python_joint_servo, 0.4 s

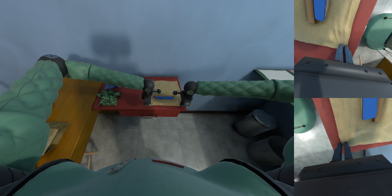R joints 79 61 -108 124 66 -70 -21, 580 -283 773, 4 0 -100, 100 -1 4, 9. L joints 81 28 -109 115 72 -73 0, 592 -8 773, 0 0 -100, -100 2 0, 5. Torso joints 682. Base. Head 0 52. Camera 137 -3 1434, 62 0 -79, 0 -100 0
right.servo_j([1.373, 1.069, -1.882, 2.172, 1.152, -1.218, -0.360])
right.gripper.move(0.009)
left.servo_j([1.418, 0.493, -1.901, 2.008, 1.259, -1.273, -0.004])
left.gripper.move(0.005)
torso.move(0.682)
base.move(0.000, 0.000, 0.000)
head.move(-0.001, 0.900)

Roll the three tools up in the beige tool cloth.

right.servo_j([1.371, 1.067, -1.883, 2.170, 1.149, -1.219, -0.359])
right.gripper.move(0.004)
left.servo_j([1.416, 0.493, -1.901, 2.004, 1.262, -1.272, -0.008])
left.gripper.move(0.000)
head.move(0.001, 0.899)
